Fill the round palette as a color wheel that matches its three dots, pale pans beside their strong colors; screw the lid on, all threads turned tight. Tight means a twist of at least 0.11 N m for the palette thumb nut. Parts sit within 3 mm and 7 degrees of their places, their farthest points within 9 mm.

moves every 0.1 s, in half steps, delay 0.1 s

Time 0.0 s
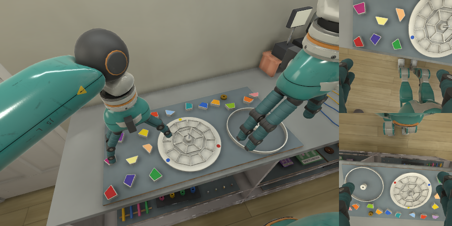C548 R545566296500600500407500464126t500425646i512574647m488574647e610527327 L473587302501600500593499536126t500575645i512426647m488426647e429542243

hold
B503503500
B511509500
B522518501
B530525501
B533528501
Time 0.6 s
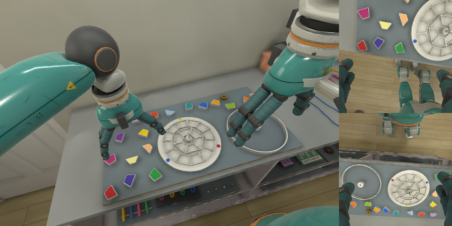C548 R536566301500600501407500464126t500425646i512574647m488574647e601527332 L464586307500600500593500536126t500575645i512426647m488426647e420542248

B531526501
B525521501
B515513500
hold
hold
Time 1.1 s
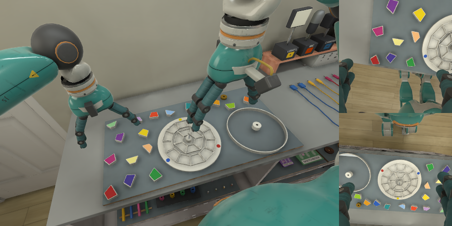C548 R522566308501600500407501464126t500425646i512574647m488574647e587527339 L450587314501600500593499536126t500575645i512426647m488426647e407542254

hold
hold
hold
hold
hold
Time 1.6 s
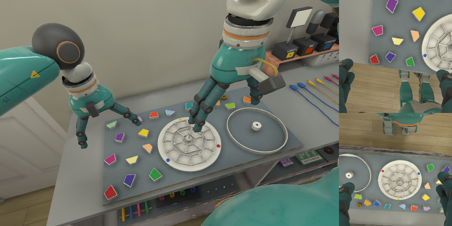C548 R523566307500600500407500464126t500425646i512574647m488574647e588527338 L451587314501600500593499536126t500575645i512426647m488426647e408542254

R505502506500498500500t500502500i500498500m500498500 L498504496500498500500t500497500i500503500m500503500
R510504517499492502500t500511500i500489500m500489500 L494514491500496500500t500489500i500511500m500511500
R524510542499482502500t500512500i500488500m500488500 L485540477500490500500t500488500i500512500m500512500
R541520566500470500500t500511499i500489499m500489499 L477566464500486500500t500489500i500511500m500511500
R553534587500462500500t500508499i500490499m500490499 L470598453500480500500t500492500i500511500m500511500
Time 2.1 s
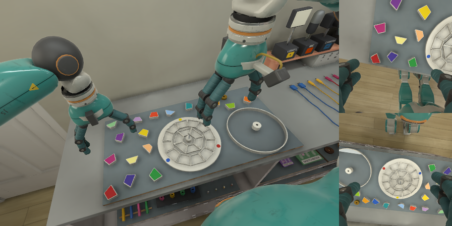C548 R529568316499600500412499452107t500437646i512561647m488561647e595533342 L448595309500600500591500542107t500563646i512438647m488438647e404545249

R559546599500456500500t500506500i500489500m500489500e579562520 L464620447500476500500t500494500i500511500m500511500
R563560604503454500500t500506500i500488500m500488500e585564512 L462632443500476500500t500495500i500511500m500511500
R563572604503454500500t500506500i500487500m500487500e584564504 L462628443500476500500t500494500i500511500m500511500
R563586604501454498500t500507500i500488500m500488500 L467608447500478500500t500493500i500511500m500511500
R563594604501452498500t500508500i500488500m500488500 L473580456500482500500t500492500i500511500m500511500
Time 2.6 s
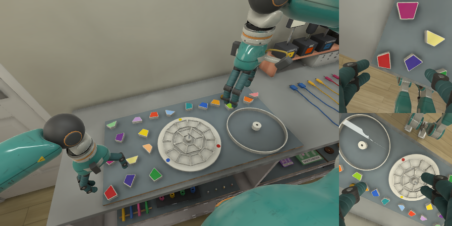C548 R546586343500600500439499421081t500447646i512544646m488544646e617550344 L439627295501600500579499561082t500554646i512454647m488454647e399556232

R563596604502452501500t500508500i500488500m500488500 L483548473502488501500t500492500i500511500m500511500
R562594606502452501500t500509500i500488500m500488500 L491522486t500491500i500512500m500512500
R562588606502452501500t500509500i500495500m500495500 L496506495500498500500t500491500i500510500m500510500
R562580606503452500500t500509500i500495500m500495500e532526486 L498502499t500491500i500505500m500505500
R562566606503454500500t500511500 Lt500489500i500504500m500504500
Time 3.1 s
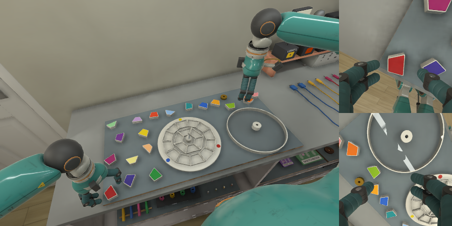C548 R563610371500600499478499402055t500459646i512532647m488532647e630563341 L436634291501600501575499566055t500541646i512469647m488469647e398558228

R560552605504454501500t500502500 Lt500496500i500501500m500501500
R555538594503458502500t500511498i500490498m500490498 Lt500493498i500508498m500508498
R544524579502464501500t500505500i500499500m500499500 Lt500496500i500501500m500501500
R526512553502476501500 Lt500493499i500504499m500504499
R513506527503488500500 Lt500487497i500507498m500507498
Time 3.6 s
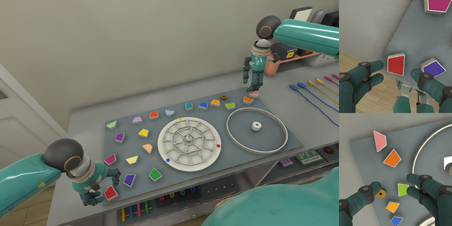C548 R577619393499600499512499401040t500470645i512527646m488527646e631567341 L436634291500600501576499565041t500531645i512473646m488473646e398558228

R505500511 Lt500499500i500498500m500498500
hold
R497500500500500500500
hold
L500502500
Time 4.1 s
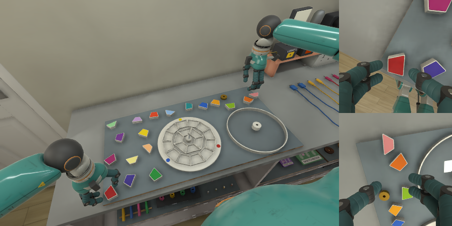C548 R578620394500600500514500401042t500469646i512528647m488528647e630568342 L436634291500600501576499565041t500530645i512472646m488472646e398558228

L500506500
L502512501499500502500
L502520501
L500526500
L500526500
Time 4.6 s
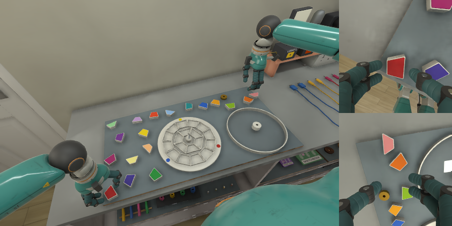C548 R578620394500600500514500401042t500469646i512528647m488528647e630568342 L436639291500600500576500565041t500530645i512471646m488471646e398559230

L500520500t500497500i500503500m500503500
L500512500i500502500m500502500
L500506500i500503500m500503500
Lt500495500i500504500m500504500
Li500504500m500504500
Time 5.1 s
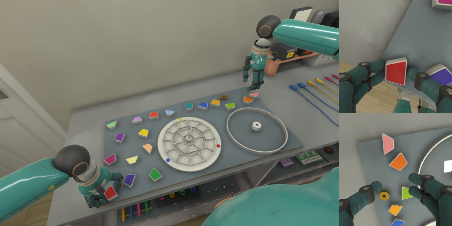C548 R578620394500600500514500401042t500469646i512528647m488528647e630568342 L436641291500600500576500566033t500525645i512475646m488475646e398560231

L500500500t500495500i500504500m500504500
Lt500495500i500504500m500504500
Lt500499500i500499500m500499500
Lt500497499i500502500m500502500
Lt500494498i500505499m500505499
Lt500491497i500507498m500507498
L500494500
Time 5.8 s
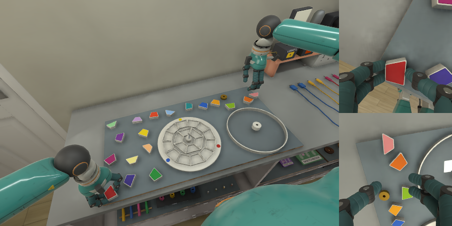C548 R578620394500600500514500401042t500469646i512528647m488528647e630568342 L436641291500600500576500565028t500523645i512477647m488477647e398560231

L502486501t500491497i500507498m500507498
L514470508500504500500
L531458515500510500500e506480526
L562462530500520500500e506478561
L590472546500530500500e510480599
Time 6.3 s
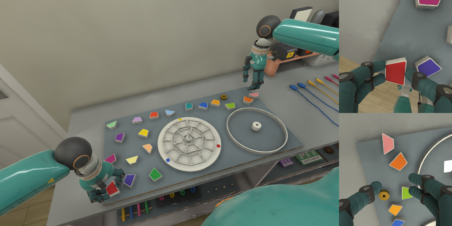C548 R578619394500600500514500401042t500469646i512528647m488528647e630568342 L443633294500600500580500559027t500522645i512478646m488478646e399556237

L610488552498536499500
L617494557498538499500
L621500558501538498500e556490641
L621500558501538498500
L621500558501538498500
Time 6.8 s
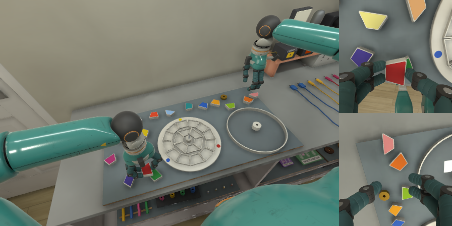C548 R578620394500600500514500401042t500469646i512528647m488528647e630568342 L478632310500600500597500525027t500522645i512478646m488478646e411553274

L621500558501538498500
L621500558501538498500e598506603
L621500558501538498500e605506590
L621500558501540498500e607506577
L618500555500538500500
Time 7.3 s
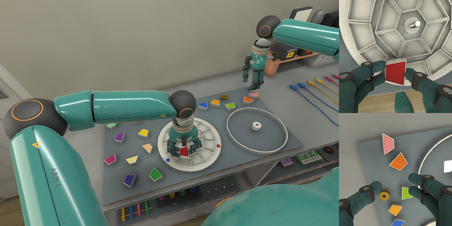C548 R578620394500600500514500401042t500469646i512528647m488528647e630568342 L507632324500600500600500493027t500522645i512478646m488478646e438555300

L604500550500534500500
L587502540501528498500
L556500525501518498500
L528500513503508500500
hold
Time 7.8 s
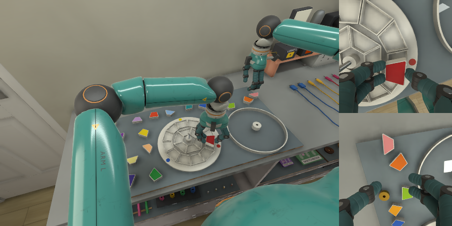C548 R578620394500600500514500401042t500469646i512528647m488528647e630567342 L527632332500600500596500472027t500522645i512478646m488478646e457559309

hold
hold
L499508502
L500518503
L500526503
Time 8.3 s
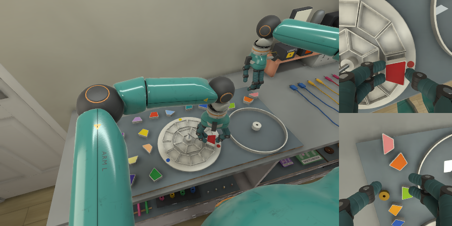C548 R578620394500600500514500401042t500469646i512528647m488528647e630567342 L527634333500600500596500471027t500522645i512478646m488478646e458560309

L499526502
L500518500
L501510498
L500506500
hold
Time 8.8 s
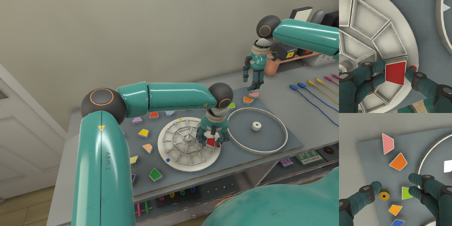C548 R578620394500600500514500401042t500469646i512528647m488528647e630567342 L527638333500600500596500472027t500522645i512477646m488478646e458562310

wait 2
Lt500496499i500504499m500503499
Lt500501500i500501500m500501500
Lt500501500i500498500m500498500
Lt500502500i500497500m500497500
Lm500498500
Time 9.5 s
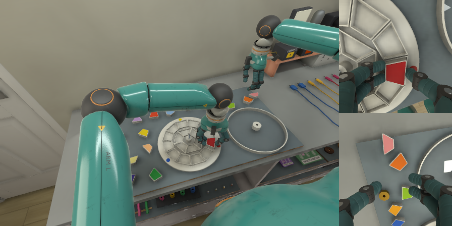C548 R578620394500600500514500401042t500469646i512528647m488528647e630567342 L527638333500600500596500472030t500524645i512476646m488477646e458562310

hold
L500492500t500501500
L498480499t500501500
L487460498500490500500t500501500
L465442497500474500500t500501500
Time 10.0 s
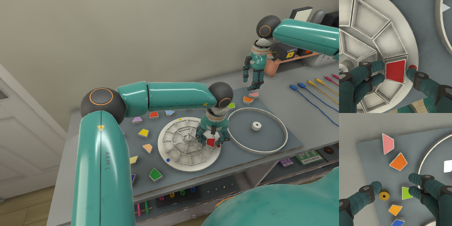C548 R578620394500600500514500401042t500469646i512528647m488528647e630567342 L527635333500600500596500472033t500526645i512475646m488475646e457560309

L434444492500452500500t500504500i500497500m500496500e442454468
L403466487498428499500e418462456
L381488483498412499500i500497500e402474444
L372500482500406500500
L372504482500404500500
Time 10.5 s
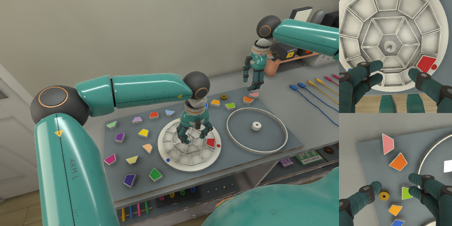C548 R578620394500600500514500401042t500469646i512528647m488528647e630568342 L500626330501600501592499539041t500530645i512472646m488472646e434551296

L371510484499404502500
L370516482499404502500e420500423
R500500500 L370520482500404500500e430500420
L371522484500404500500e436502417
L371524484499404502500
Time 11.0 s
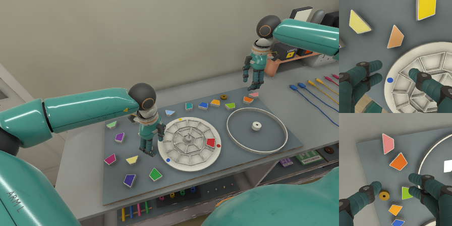C548 R578620394499600500514500401042t500469646i512528647m488528647e630568342 L465630326501600501526499596041t500530645i512471646m488471646e413551275

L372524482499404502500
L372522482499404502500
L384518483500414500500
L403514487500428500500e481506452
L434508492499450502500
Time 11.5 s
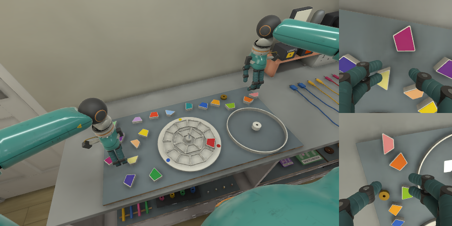C548 R578620394500600500514500401042t500469646i512528647m488528647e630568342 L436635322501600500453500588041t500530645i512471646m488471646e403555257

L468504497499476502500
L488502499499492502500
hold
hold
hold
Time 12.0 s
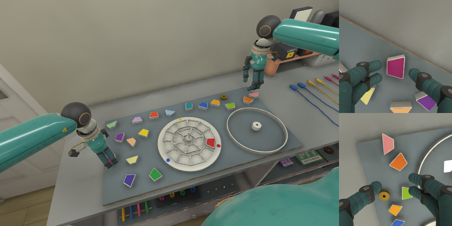C548 R578620394500600500514500401042t500469646i512528647m488528647e630568342 L429636321500600499438500578041t500530645i512471646m488471646e402555255

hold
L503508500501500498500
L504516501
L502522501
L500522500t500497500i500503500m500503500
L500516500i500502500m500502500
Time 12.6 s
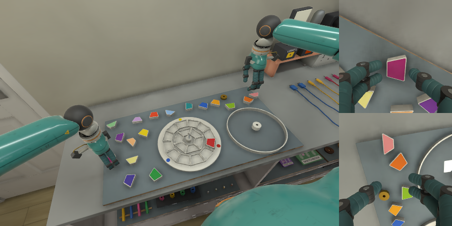C548 R578620394500600500514500401042t500469646i512528647m488528647e630568342 L429640322501600500438500578040t500529645i512472646m488472646e402557256

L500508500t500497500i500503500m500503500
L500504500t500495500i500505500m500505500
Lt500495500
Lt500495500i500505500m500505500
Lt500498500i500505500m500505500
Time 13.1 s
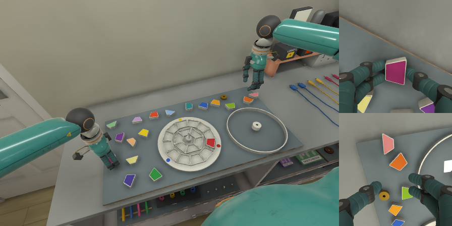C548 R578620394500600500514500401042t500469646i512528647m488528647e630568342 L429641322501600500438500578029t500524646i512477647m488478647e402557256

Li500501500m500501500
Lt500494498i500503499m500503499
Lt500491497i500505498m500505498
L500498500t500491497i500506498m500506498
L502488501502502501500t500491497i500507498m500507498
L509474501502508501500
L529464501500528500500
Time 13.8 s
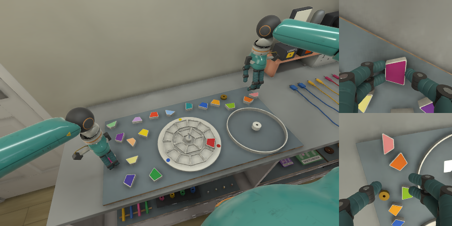C548 R578620394500600500514500401042t500469646i512528647m488528647e630568342 L430638322500600501440500580027t500522645i512478646m488478646e402556256

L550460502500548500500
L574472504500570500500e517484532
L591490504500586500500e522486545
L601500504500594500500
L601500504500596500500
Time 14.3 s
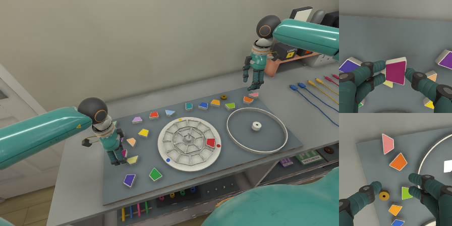C548 R578620394500600500514500401042t500469646i512528647m488528647e630568342 L448633322500600501493499600027t500522645i512478646m488478646e407553265

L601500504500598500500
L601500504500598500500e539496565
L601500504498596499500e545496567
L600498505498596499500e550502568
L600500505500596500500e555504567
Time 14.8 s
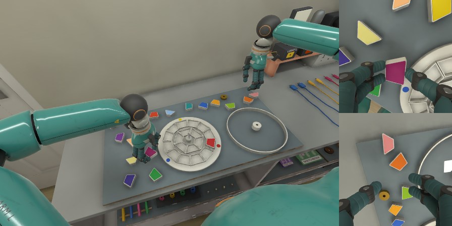C548 R578620394500600500514500401042t500469646i512528647m488528647e630567342 L475633322500600500574500567027t500522645i512478646m488478646e418553282

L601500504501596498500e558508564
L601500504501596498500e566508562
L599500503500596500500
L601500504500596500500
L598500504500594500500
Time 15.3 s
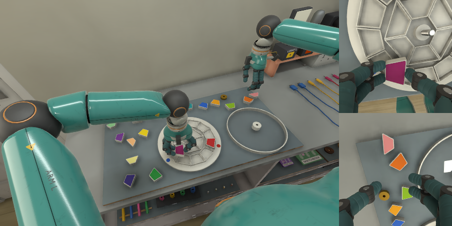C548 R578620394500600500514500401042t500469646i512528647m488528647e630568342 L505633323500600500597500475027t500522645i512478646m488478646e436556299

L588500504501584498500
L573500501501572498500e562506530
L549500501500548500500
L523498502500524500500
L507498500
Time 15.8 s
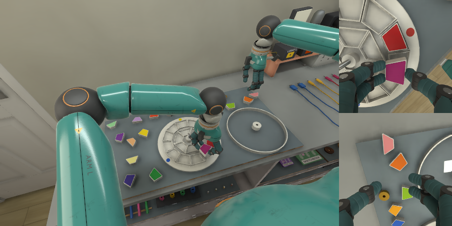C548 R578620394500600500514500401042t500469646i512528647m488528647e630568342 L521633323500600500570500429027t500522645i512478646m488478646e450558306

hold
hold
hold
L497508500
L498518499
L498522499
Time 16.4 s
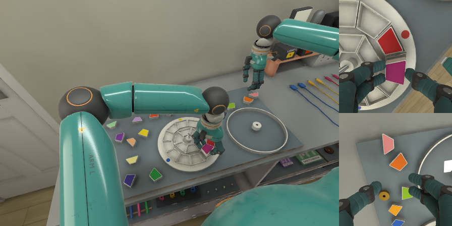C548 R578620394500600500514500401042t500469646i512528647m488528647e630568342 L521634323500600500569500428027t500522645i512478646m488478646e450559306

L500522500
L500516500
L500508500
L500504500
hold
